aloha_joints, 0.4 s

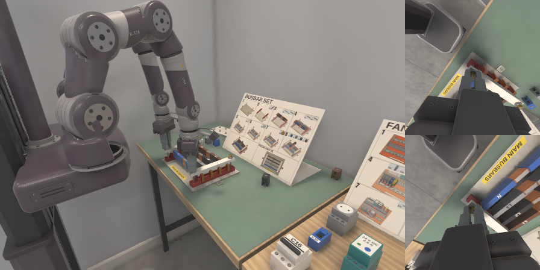R joints -16 16 49 99 1 15 -127, 357 -99 946, 0 1 -100, 61 79 1, 12. L joints -8 25 35 110 0 10 125, 360 145 945, 0 0 -100, 90 45 0, 12. Torso joints 811. Base. Camera 33 -725 1361, 48 79 -38, 84 -53 -6
[-0.147, 0.429, 0.610, 1.927, 0.003, 0.174, 2.176, 0.13, -0.287, 0.282, 0.860, 1.731, 0.026, 0.263, -2.220, 0.13, 0.811, 0.000, 0.000, 0.000]

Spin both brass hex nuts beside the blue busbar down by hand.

[-0.155, 0.442, 0.585, 1.951, -0.067, 0.155, 1.338, 0.07, -0.288, 0.290, 0.845, 1.747, 0.009, 0.253, -1.279, 0.07, 0.812, 0.000, 0.000, 0.000]
